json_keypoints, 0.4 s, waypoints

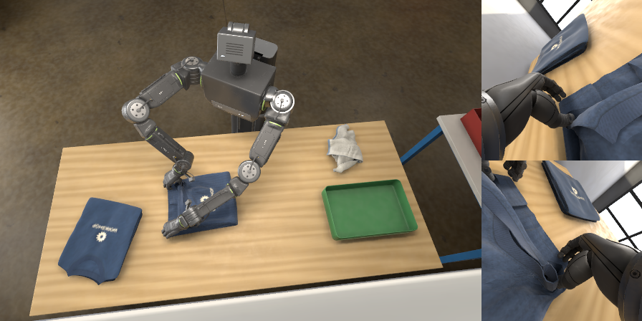R 480 -144 31, -3 2 -100, 78 -63 -3, 36, tips 12 14 104, 18 62 105, 3 63 105, -11 63 102, -23 65 92. L 668 -42 32, 8 -9 -99, -65 75 -12, 35, tips 13 -16 104, 18 -63 106, 4 -63 105, -11 -63 102, -23 -65 92. Base. Camera 792 347 1320, -40 -18 -90, -42 91 1
{"right": {"points": [483.7, -145.8, 151.4, 458.5, -125.9, 32.4, 502.2, -161.2, 30.6], "thumb": [12.5, 14.0, 104.4], "index": [17.9, 62.5, 105.3], "middle": [3.0, 63.1, 105.3], "ring": [-10.6, 63.1, 102.2], "little": [-23.5, 64.7, 92.2]}, "left": {"points": [658.4, -31.4, 151.5, 650.2, -21.2, 29.2, 685.6, -62.3, 35.6], "thumb": [12.9, -15.6, 104.3], "index": [17.8, -62.9, 105.7], "middle": [3.7, -62.8, 105.2], "ring": [-10.9, -63.0, 102.4], "little": [-23.2, -64.8, 91.6]}, "base": [0.0, 0.0, 0.000]}

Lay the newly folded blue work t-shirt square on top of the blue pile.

{"right": {"points": [493.9, -169.6, 158.5, 472.9, -151.6, 38.6, 514.2, -187.2, 38.4], "thumb": [12.5, 15.8, 104.5], "index": [17.6, 63.1, 105.3], "middle": [3.1, 62.9, 105.4], "ring": [-10.6, 62.9, 102.2], "little": [-23.4, 64.9, 92.2]}, "left": {"points": [659.9, -44.6, 158.4, 660.0, -44.4, 35.3, 697.9, -82.2, 47.5], "thumb": [12.7, -15.0, 104.2], "index": [17.8, -62.7, 105.7], "middle": [3.6, -63.3, 105.2], "ring": [-10.9, -63.1, 102.4], "little": [-23.3, -64.9, 91.8]}, "base": [-0.1, 0.2, 0.000]}
